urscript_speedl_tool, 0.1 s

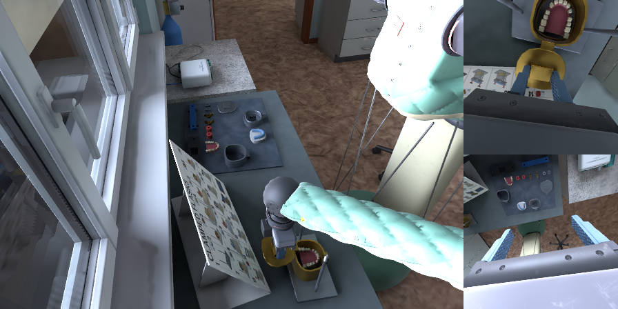R -36 272 1173, 0 100 0, -17 0 99, 110. L 89 759 438, 0 100 0, 14 0 -99, 40. Camera 882, -3 69 72, 100 4 0

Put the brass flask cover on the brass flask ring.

speedl(in_tool([-0.004, -0.002, -0.002, 0.00, 0.00, 0.00]), a=5) # right
rq_move(0) # right
speedl(in_tool([0.204, 0.027, 0.000, 0.00, 0.00, 0.00]), a=5) # left
rq_move(186) # left
